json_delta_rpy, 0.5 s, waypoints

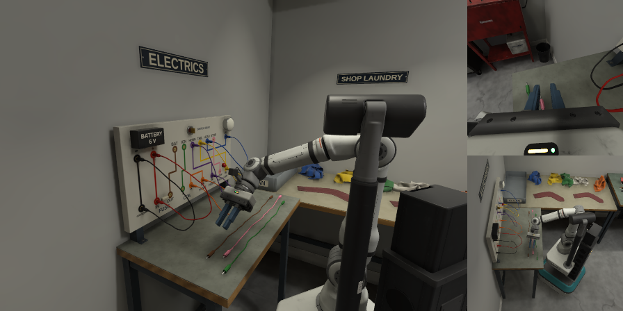R 226 368 109, -35 69 -63, 89 46 1, 21. Base. Camera -420 597 492, 90 -37 -23, -38 -93 0

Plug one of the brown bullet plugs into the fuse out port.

{"arm": {"position": {"x": 21.4, "y": 23.7, "z": -51.1}, "rotation": {"roll": -0.1, "pitch": 0.1, "yaw": 10.4}}, "base": {"forward": -0.1, "left": 0.0, "turn_left": 0.0}}
